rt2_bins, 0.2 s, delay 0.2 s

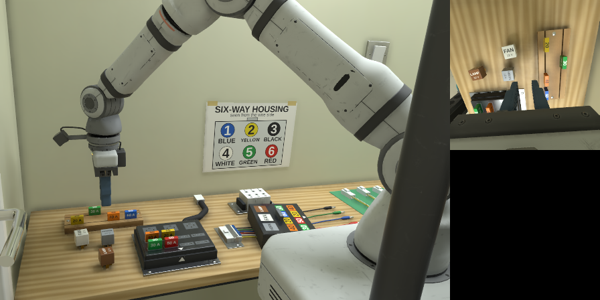R 493 433 102, -1 -1 -100, 100 1 -1, 24. Base. Camera -356 488 488, 89 -36 -30, -35 -93 7

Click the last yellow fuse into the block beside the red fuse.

0 141 143 113 127 129 128 200 128 128 128
